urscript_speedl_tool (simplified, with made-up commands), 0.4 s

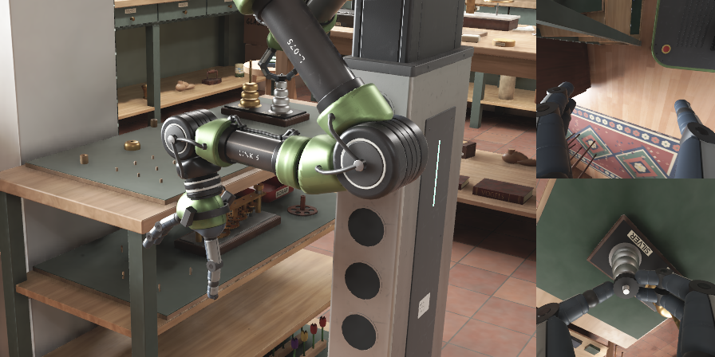R 49 440 2218, -1 100 0, -98 -1 -20, 22, tips 0 -21 128, 12 19 130, -12 18 130. L -131 573 1267, -31 92 23, 74 39 -55, 126, tips 0 75 145, 12 -74 147, -12 -74 147. Base. Camera 565, 1 31 95, 100 -3 0

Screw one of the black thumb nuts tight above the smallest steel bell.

right: speedl(in_tool([0.000, 0.001, -0.001, 0.00, 0.00, -2.20]), a=5)
right: rq_move(211)
right: set_thumb([0.000, 0.000, 0.000])
right: set_index([0.000, 0.000, 0.000])
right: set_middle([0.000, 0.000, 0.000])
left: speedl(in_tool([0.000, 0.000, 0.000, 0.00, 0.00, 0.00]), a=5)
left: rq_move(0)
left: set_thumb([0.000, 0.000, 0.000])
left: set_index([0.000, 0.000, 0.000])
left: set_middle([0.000, 0.000, 0.000])
set_base([0.000, 0.000, 0.000])
